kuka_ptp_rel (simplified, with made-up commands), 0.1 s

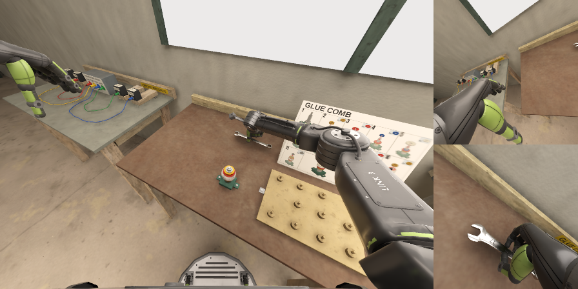R joints 81 19 -101 57 53 -64 84, 672 -181 12, -1 2 -100, 85 -52 -2, 5, tips 18 32 107, 18 60 108, 7 44 65, -10 41 58, -22 41 52. L joints 105 74 -62 103 86 -98 27, 434 392 381, 0 0 -100, -100 0 0, 96, tips 15 12 123, 21 -106 124, 4 -106 125, -13 -107 122, -28 -104 102. Torso joints 453. Base. Head 0 46. Camera 105 2 561, 69 0 -72, 0 -100 0

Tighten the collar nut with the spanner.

R: PTP_REL {A1 2.25, A2 0.86, A3 0.32, A4 2.62, A5 1.78, A6 -1.81, A7 -1.12}
R: GRIP(0.0)
